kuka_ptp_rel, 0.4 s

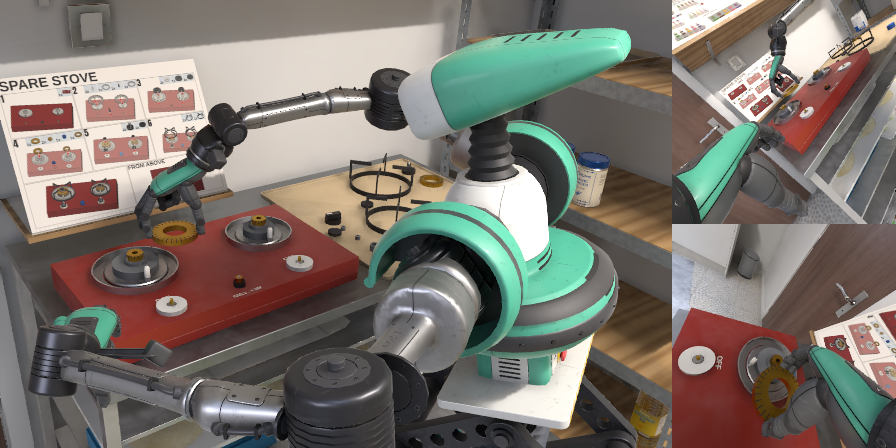R joints 118 17 -104 77 91 -52 28, 627 51 146, -1 -1 -100, 82 57 -1, 76, tips 15 -2 125, 24 89 125, 6 90 125, -10 42 56, -22 42 51. L joints 59 99 -56 99 154 -53 -80, 479 382 120, 23 -32 -92, -52 76 -39, 90, tips 15 6 125, 21 -99 126, 4 -99 125, -12 -100 122, -28 -99 104. Torso joints 178. Base. Camera -115 938 729, 38 -81 -44, -89 -44 5

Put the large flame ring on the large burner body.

R: PTP_REL {A1 -4.74, A2 -17.16, A3 0.83, A4 -25.21, A5 -0.32, A6 -2.97, A7 0.43}
R: GRIP(61.6)
L: PTP_REL {A1 0.01, A2 0.03, A3 0.05, A4 0.14, A5 -0.09, A6 0.09, A7 0.13}
